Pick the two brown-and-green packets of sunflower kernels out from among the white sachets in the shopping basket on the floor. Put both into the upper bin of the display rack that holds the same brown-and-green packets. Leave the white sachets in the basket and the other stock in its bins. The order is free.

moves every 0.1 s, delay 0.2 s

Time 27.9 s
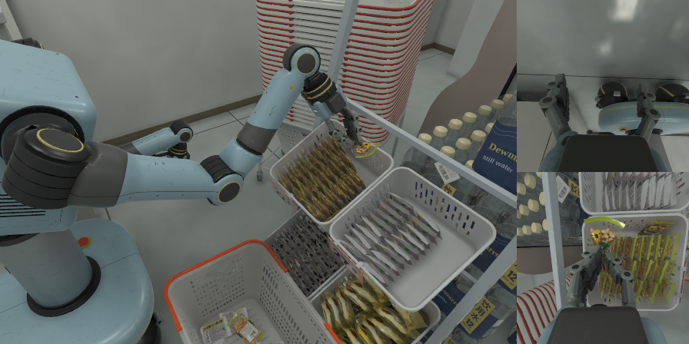C541 R560620414559580488426547452003e480632392 L419725488473595483554500416104e367671455

hold
hold
hold
hold
hold
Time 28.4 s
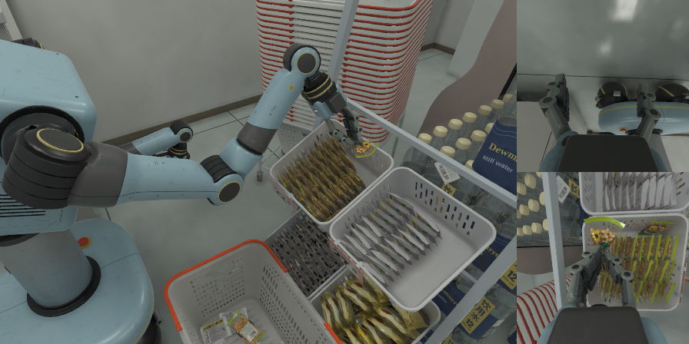C541 R560620414559580488426547452003e480632392 L419725488473595483554500416104e367671455

hold
hold
hold
hold
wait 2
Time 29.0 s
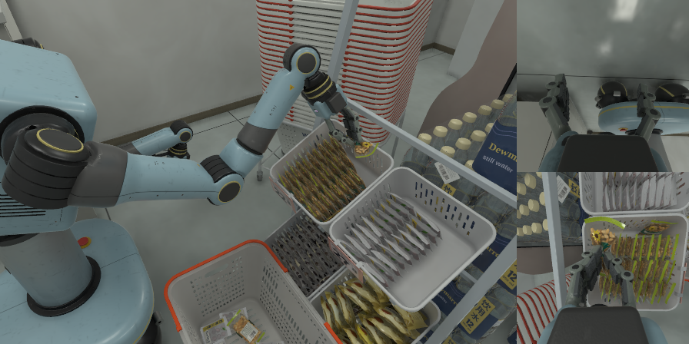C541 R560620414559580488426547452003e480632392 L419725488473595483554500416104e367671455

hold
hold
hold
hold
